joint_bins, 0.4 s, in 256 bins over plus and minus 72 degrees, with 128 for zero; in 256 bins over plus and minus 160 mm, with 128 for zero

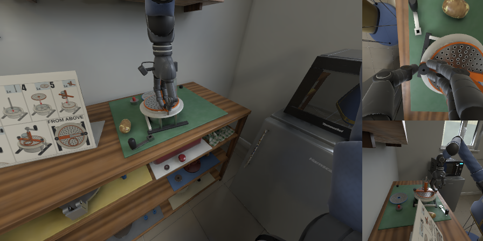R joints 142 26 -111 120 -70 42 163, 575 -47 143, 0 1 -100, 94 33 0, 18, tips 0 -21 175, 15 18 177, -15 21 178. Torso joints 398. Base. Camera 140 -21 387, 78 -15 -61, -20 -98 0

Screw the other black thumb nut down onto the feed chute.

128 128 128 128 128 128 122 46 128 123 129 128 133 129 128 133 128 128 128 128 128
